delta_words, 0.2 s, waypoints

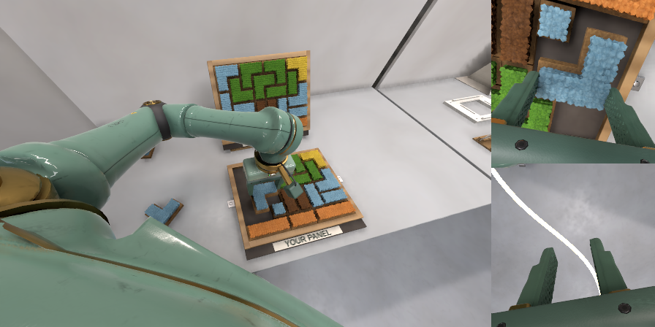R 492 342 -131, 1 100 0, 67 -1 74, 36. L 52 413 213, -1 100 -1, -97 -1 -24, 69. Base. Head 26 54. Camera 485, 0 81 58, 100 0 0

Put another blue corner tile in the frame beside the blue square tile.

R right 0 tipaway 0 L right 11 down 2 near 8 tipaway 0 close 10 B500500500
